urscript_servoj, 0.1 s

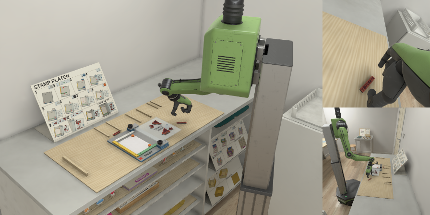R joints 0 29 76 -99 132, 312 -473 64, 6 -4 -100, -73 -68 -1, 37, tips 15 11 113, 15 83 114, 6 44 75, -10 40 66. Torso joints 900. Base. Camera -74 1212 1067, 25 -84 -49, -96 -29 2
servoj([-0.0028, 0.5065, 1.3220, -1.7202, 2.3096])
rq_move(156)
set_thumb([0.015, 0.011, 0.113])
set_index([0.015, 0.083, 0.114])
set_middle([0.006, 0.044, 0.075])
set_ring([-0.010, 0.040, 0.066])
set_torso([0.900])
set_base([0.000, 0.000, 0.0000])

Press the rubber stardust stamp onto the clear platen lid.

servoj([0.0823, 0.4560, 1.2336, -1.8163, 2.4357])
set_middle([0.006, 0.044, 0.074])
set_base([0.000, 0.000, -0.0002])
